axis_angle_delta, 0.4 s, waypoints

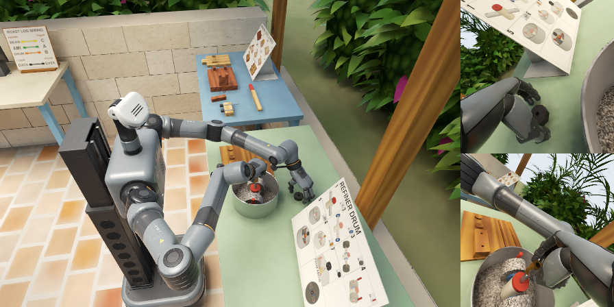R 509 -59 161, 15 20 -97, 69 68 25, 15, tips 17 30 123, 25 61 124, 6 62 124, -14 43 57. L 707 -75 25, 0 0 -100, -60 80 0, 59, tips 17 -9 123, 27 -84 125, 6 -85 124, -13 -41 66. Base. Camera 325 -835 1011, 8 73 -67, 99 -13 -2

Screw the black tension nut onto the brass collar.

right position: 0.0 0.0 -2.0; gripper: 0.0; thumb: 0.3 1.8 -0.6; index: -0.1 -1.0 -0.4; middle: 0.0 -0.6 -0.2; ring: 0.0 0.0 0.0
left position: -0.1 0.0 -0.4; rotation: -0.25 -0.97 0.00 0.1; gripper: 5.8; thumb: 0.0 0.1 0.0; index: 0.0 0.0 0.0; middle: 0.0 0.0 0.0; ring: 0.0 0.0 -0.1
base: 0.0 0.0 0.0
